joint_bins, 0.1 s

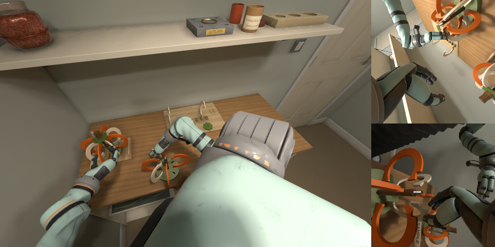R joints -13 16 11 118 88 -94 -72, 334 -272 164, 54 -1 -84, 7 100 3, 22, tips 12 22 104, 18 56 105, 4 57 105. L joints 26 16 -51 111 31 -39 -60, 411 -109 305, 90 -36 -25, 38 92 2, 35, tips 12 -15 104, 18 -63 105, 3 -63 105. Torso joints 440. Base. Head -57 49. Camera 35 -67 750, 36 -55 -76, -84 -55 0

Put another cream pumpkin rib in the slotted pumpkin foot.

132 133 131 130 128 128 139 83 128 128 128 128 128 128 128 128 128 128 128 128 128 128 128 128 113 128 128 128 128 128 128 128 128 128 128 128 128 128 128 128
